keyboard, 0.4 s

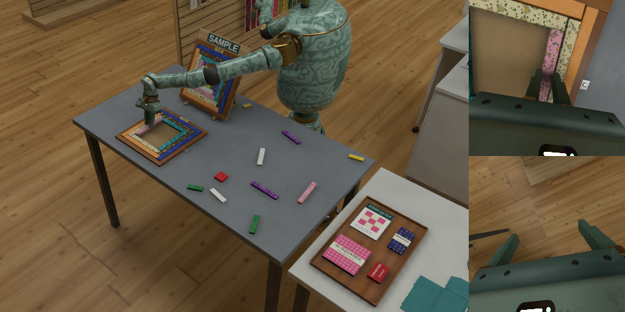R 155 1158 2539, -21 93 31, 78 -3 63, 110. L -393 1274 1635, -14 98 -16, -76 0 65, 20. Base. Camera 1313, 0 67 74, 100 0 0

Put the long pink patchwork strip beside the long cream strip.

L> a3 f5 s1 k2 j1 x9
